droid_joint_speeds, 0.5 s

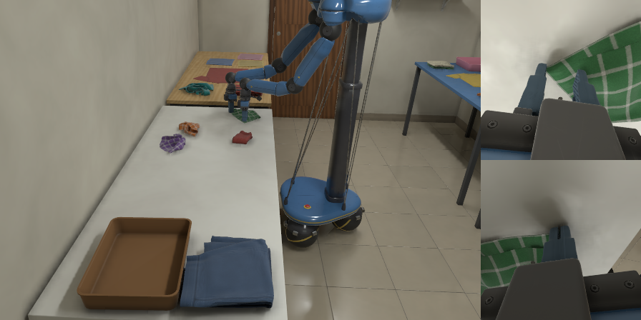R joints -4 31 51 0 -82 -20, 603 -175 13, -1 0 -100, 41 -91 0, 2. L joints -28 22 68 0 -90 21, 510 -12 25, 0 0 -100, -12 -99 0, 37. Torso joints 747. Base. Camera 515 2390 950, 1 -89 -45, -100 -2 2

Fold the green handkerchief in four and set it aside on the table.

[0.00, 0.00, -0.01, 0.00, 0.00, 0.00, 1.00, 0.00, 0.00, -0.09, 0.00, 0.09, -0.01, 0.60, 0.000, 0.000, 0.000, 0.000]
